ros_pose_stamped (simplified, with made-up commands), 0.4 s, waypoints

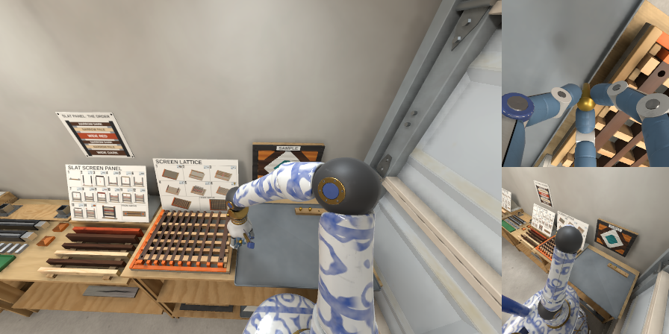R 389 209 103, 0 -1 -100, 0 100 -1, 10, tips 0 -12 146, 11 7 146, -12 7 146. Base. Camera 27 154 747, 80 3 -60, 4 -100 0
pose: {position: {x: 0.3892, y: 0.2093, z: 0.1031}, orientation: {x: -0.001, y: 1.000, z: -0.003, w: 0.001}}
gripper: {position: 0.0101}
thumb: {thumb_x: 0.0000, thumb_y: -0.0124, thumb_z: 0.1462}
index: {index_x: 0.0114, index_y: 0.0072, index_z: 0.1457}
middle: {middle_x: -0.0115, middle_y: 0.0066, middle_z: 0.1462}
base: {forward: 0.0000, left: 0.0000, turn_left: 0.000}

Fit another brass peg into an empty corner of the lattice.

pose: {position: {x: 0.3461, y: 0.2840, z: 0.0872}, orientation: {x: -0.001, y: 1.000, z: 0.001, w: -0.001}}
gripper: {position: 0.0000}
thumb: {thumb_x: 0.0000, thumb_y: 0.0015, thumb_z: 0.1390}
index: {index_x: -0.0054, index_y: -0.0025, index_z: 0.1352}
middle: {middle_x: 0.0058, middle_y: -0.0038, middle_z: 0.1351}
base: {forward: 0.0000, left: -0.0001, turn_left: 0.000}
